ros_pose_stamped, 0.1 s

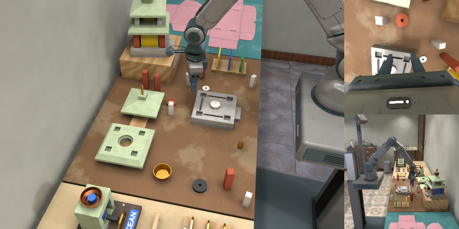R 543 -26 109, 0 0 -100, 31 -95 0, 44. Base. Camera 383 860 873, 18 -67 -72, -96 -26 0
pose: {position: {x: 0.5433, y: -0.0255, z: 0.1086}, orientation: {x: -0.987, y: -0.158, z: 0.001, w: 0.000}}
gripper: {position: 0.0440}
base: {forward: 0.0000, left: 0.0000, turn_left: 0.000}

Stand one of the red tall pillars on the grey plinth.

pose: {position: {x: 0.5946, y: -0.0357, z: 0.1254}, orientation: {x: -0.984, y: -0.176, z: 0.001, w: 0.000}}
base: {forward: -0.0001, left: 0.0000, turn_left: 0.000}
